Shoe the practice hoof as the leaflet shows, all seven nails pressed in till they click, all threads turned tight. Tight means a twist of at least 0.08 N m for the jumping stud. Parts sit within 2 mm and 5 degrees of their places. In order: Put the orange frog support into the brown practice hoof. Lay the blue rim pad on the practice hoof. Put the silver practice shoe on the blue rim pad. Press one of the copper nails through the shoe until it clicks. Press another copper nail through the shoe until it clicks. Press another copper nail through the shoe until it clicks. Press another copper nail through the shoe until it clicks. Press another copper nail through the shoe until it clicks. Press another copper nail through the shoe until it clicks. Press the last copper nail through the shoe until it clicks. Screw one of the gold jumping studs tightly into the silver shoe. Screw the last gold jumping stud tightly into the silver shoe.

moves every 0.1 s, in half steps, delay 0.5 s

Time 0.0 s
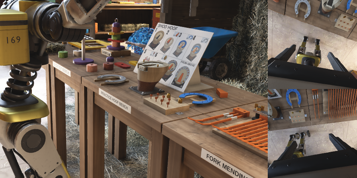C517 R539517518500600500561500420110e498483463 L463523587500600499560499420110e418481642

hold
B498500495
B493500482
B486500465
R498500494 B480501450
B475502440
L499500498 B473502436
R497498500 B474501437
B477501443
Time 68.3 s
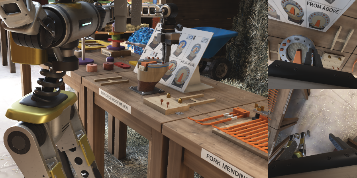C517 R500517418500600500475500403110e431483417 L543576611500600500552500415007e486527655

L500506500
L500500500
L500498500
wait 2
L500498500500500500510
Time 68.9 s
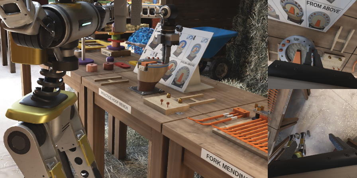C517 R500517418500600500475500403110e431483417 L543577611500600500552500415007e486527655

L500498500500500500506
hold
hold
hold
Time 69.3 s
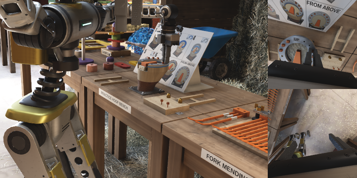C517 R500517418500600500475500403110e431483417 L543577611500600500552500415007e486527655

hold
L499482498500500500509
L499466493
L496466462
L491478431
L488506407
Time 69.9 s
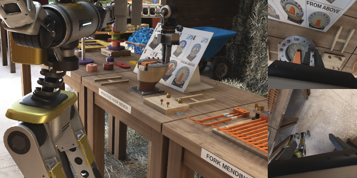C517 R500517418500600500475500403110e431483417 L543577611500600500552500415013e486527655

L488530397e569516471
L487544396e573516463
L485548394
L487550396
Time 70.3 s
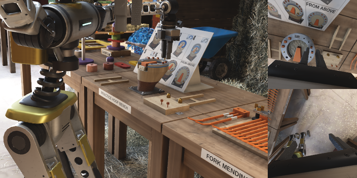C517 R500517418500600500475500403110e431483417 L543570605500600500552500415022e492528653

L486550399
L486552402499500498500
L487556406
L490558426
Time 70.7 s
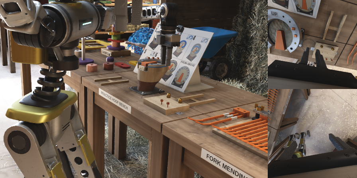C517 R500517418500600500475500403110e431483417 L540577583500600501552501415022e508532644

L493556452
L497546477
L499532496
L501516502
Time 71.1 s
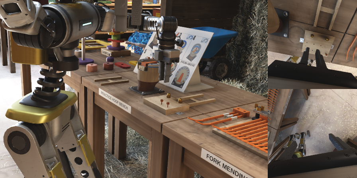C517 R500517418500600500475500403110e431483417 L536589560500600500552500415022e524541628

L501506502
hold
hold
L500498500500500500478
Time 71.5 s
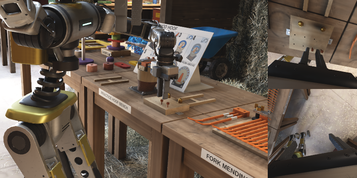C517 R500517418500600500475500403110e431483417 L535600551500600500552500415022e526546623

hold
hold
hold
L500498500
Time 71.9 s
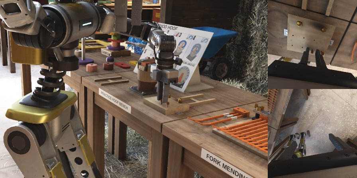C517 R500517418500600500475500403110e431483417 L535601551500600500552500415022e526547623

L500486500
L500470500
L500456503
L500446510
L505432529
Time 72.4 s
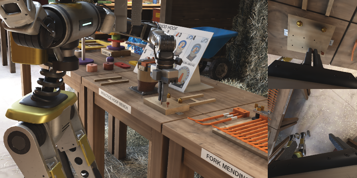C517 R500517418500600500475500403110e431483417 L535601551500600500552500415007e526546623

L509424554
L512430577
L514440591
L515452600
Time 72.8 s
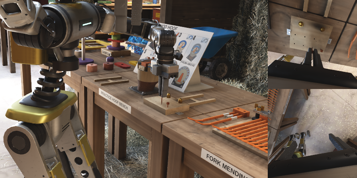C517 R500517418500600500475500403110e431483417 L535594552500600500552500415007e527543624

L516458604
L516460607
L516462607
L517462606
